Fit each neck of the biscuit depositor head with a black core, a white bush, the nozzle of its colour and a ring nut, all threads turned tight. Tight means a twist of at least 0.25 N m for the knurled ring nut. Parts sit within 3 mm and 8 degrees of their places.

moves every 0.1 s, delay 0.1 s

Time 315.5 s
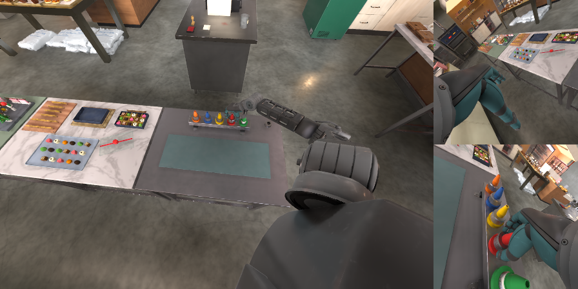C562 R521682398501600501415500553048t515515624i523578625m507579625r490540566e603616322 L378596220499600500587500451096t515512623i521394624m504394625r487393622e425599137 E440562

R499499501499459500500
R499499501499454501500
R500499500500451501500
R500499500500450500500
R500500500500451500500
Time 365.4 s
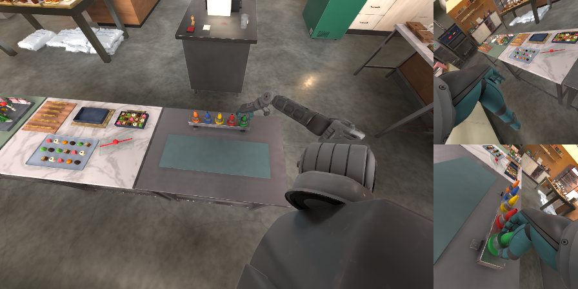C562 R540683397500600501405500530037t513520624i524573625m505571625r490540559e610612318 L378596220500600500587500451096t515512623i521394624m504394625r487393622e425599137 E440562

R499500499500539501500e501519474
R499500500501539500500
R498501500501542500500i498485496r500501499
R498501500500546500500
R498500500500549500500
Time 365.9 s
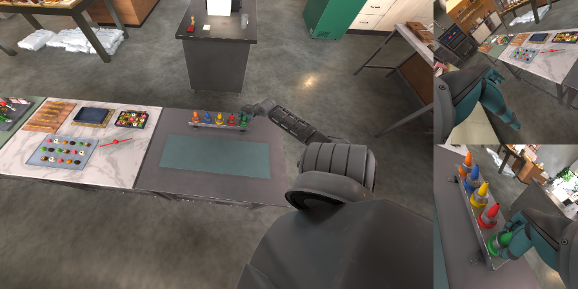C562 R541683397500600501450499587037t514520624i524573625m505571625r490541557e609624304 L378596220499600500587500451096t515512623i521394624m504394625r487393622e425599137 E440562

R498500501501550500500r500501499
R498500501501551500500
R498500501500551500500
R498500501500551499500
R499500501500551499500e444510516
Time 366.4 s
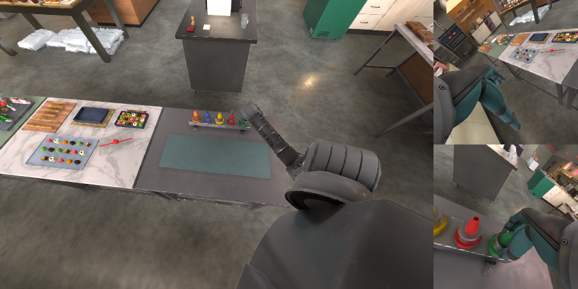C562 R541683397499600501540499592037t513519624i524572625m505571625r490543556e583643296 L378596220499600500587500451096t515512623i521394624m504394625r487393622e425599137 E440562

R499500502500551499500
R499500502500550499500t507528492
R498500501500536499500
hold
hold
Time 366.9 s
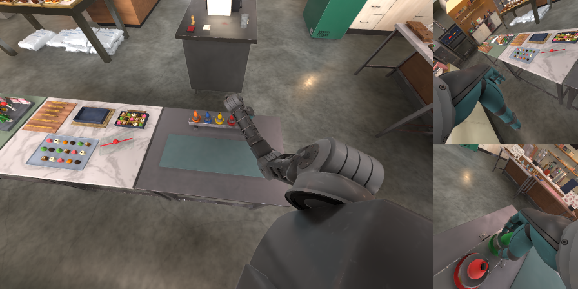C562 R542683397499600502596500529037t512520624i524572625m505571625r490543556e556645305 L378596220499600500587500451096t515512623i521394624m504394625r488393622e426599138 E440562

R499500502500500500500
Rt507526494i498488498m501491497
Rt503512498i499494499m500496499
R499500502500499500500t500499500i500501500m500501500
R499500502500495500500t500497500i500502500m500502500
R499500502500489499500t500496500i500504500m500504500
